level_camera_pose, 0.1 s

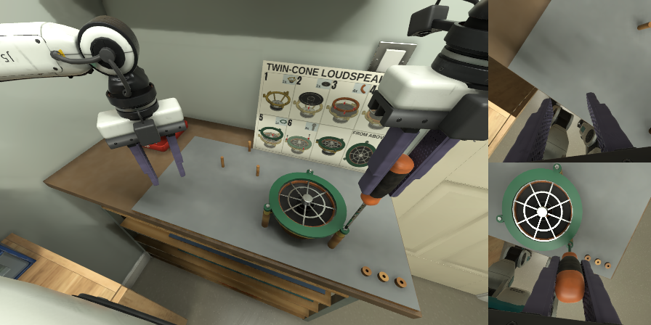R 212 230 180, 0 100 0, 99 0 -11, 29. L -176 326 287, 0 100 0, 90 0 44, 49. Base. Head 15 45. Camera 476, 0 71 71, 100 0 0
R553557295500600500599500489029 L456581322500600500590500544049 B500500500 E500500

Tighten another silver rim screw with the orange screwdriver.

R553558295500600500600500494019
